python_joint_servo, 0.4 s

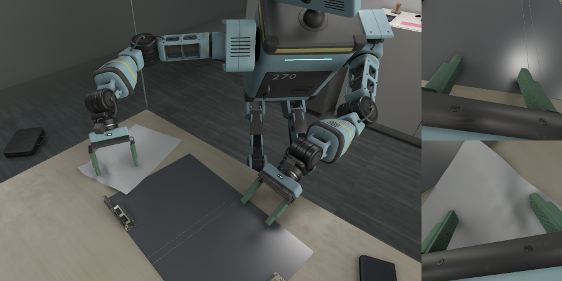R joints -39 85 66 80 -70 56 -40, 476 -659 16, 49 16 -86, 31 -95 0, 104. L joints 97 -17 -62 47 -136 35 2, 665 -254 16, 51 -70 -50, -81 -59 0, 80. Torso joints 266. Camera 1151 -412 645, -78 5 -62, 6 100 0
right.servo_j([-0.674, 1.485, 1.147, 1.393, -1.227, 0.982, -0.696])
right.gripper.move(0.104)
left.servo_j([1.697, -0.290, -1.089, 0.829, -2.369, 0.610, 0.037])
left.gripper.move(0.080)
torso.move(0.266)

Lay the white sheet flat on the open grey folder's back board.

right.servo_j([-0.679, 1.565, 1.115, 1.401, -1.237, 0.929, -0.615])
right.gripper.move(0.110)
left.servo_j([1.699, -0.296, -1.090, 0.810, -2.358, 0.612, 0.027])
